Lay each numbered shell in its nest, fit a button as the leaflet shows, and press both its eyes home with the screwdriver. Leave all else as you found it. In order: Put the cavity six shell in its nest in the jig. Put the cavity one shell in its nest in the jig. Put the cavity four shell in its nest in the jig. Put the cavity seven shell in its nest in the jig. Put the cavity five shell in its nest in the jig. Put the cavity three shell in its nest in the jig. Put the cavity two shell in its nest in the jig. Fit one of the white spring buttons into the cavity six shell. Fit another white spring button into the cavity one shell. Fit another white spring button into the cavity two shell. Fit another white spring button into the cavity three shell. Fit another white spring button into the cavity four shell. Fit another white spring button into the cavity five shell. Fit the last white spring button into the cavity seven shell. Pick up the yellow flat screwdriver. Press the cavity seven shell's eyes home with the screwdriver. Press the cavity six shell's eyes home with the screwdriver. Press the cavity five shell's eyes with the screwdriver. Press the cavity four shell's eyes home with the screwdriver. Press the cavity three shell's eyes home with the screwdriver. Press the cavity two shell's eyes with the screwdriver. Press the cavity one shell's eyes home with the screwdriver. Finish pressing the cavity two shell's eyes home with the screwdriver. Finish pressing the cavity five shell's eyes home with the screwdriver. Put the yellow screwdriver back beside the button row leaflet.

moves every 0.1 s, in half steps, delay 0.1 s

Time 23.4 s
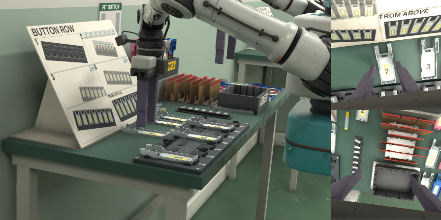C513 R551557684500600500536500593128e620517695 L494589590500600500533500594051e509504519

L500522500
L500514500
L500508500
hold
hold
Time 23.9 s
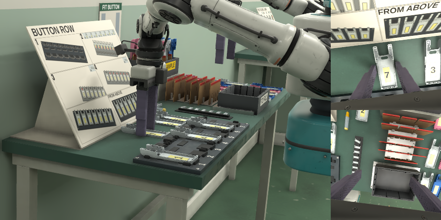C513 R551557684500600500536500593128e620517695 L494594590500600500533500594051e508506519

L500500500500498500488
hold
hold
hold
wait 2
L500488500500500500493
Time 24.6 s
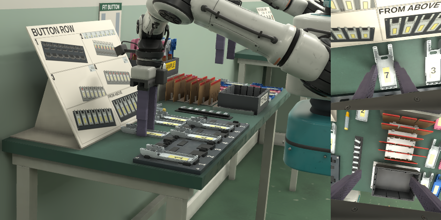C513 R551557684500600500536500593128e620517695 L494594590500600500532500595045e508506519

L502472501
L506450506
L519436513500502500504
L546448531e520466522
L573472546e522472539
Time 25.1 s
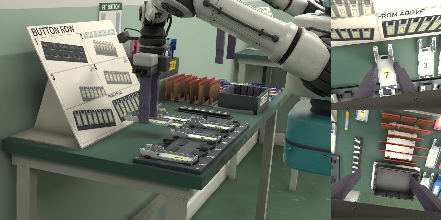C513 R551557684500600500536500593128e620517695 L497582592500600501533500595044e511500520

L585490555e523482550
L586498557500502500500e522488552
L588500558e525490555
L586500557501502498500e529492557
L586500557
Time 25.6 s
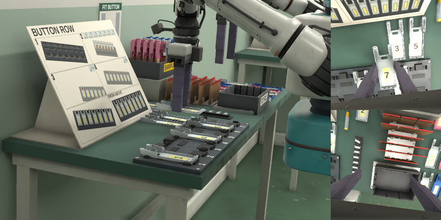C513 R551557684500600500536500593128e620517695 L520580607499600500534501594044e519496536

L586502557502502501500
L578510550502502501500
L566518542
L540522526501502498500
L517522512
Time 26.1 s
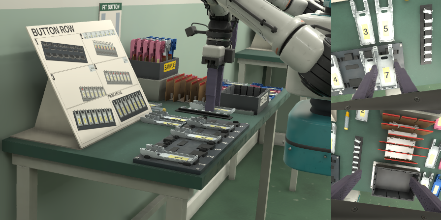C513 R551557684500600500536500593128e620517695 L541583621500600500535500594044e526498550

L503514503
hold
hold
hold
L501508498
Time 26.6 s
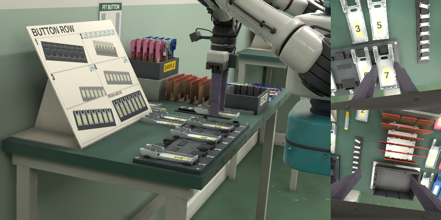C513 R551557684500600500536500593128e620518695 L541585622500600500536500593044e526499551

L501514498
L500520500
L500524500
L500518500
L500510500500498500510
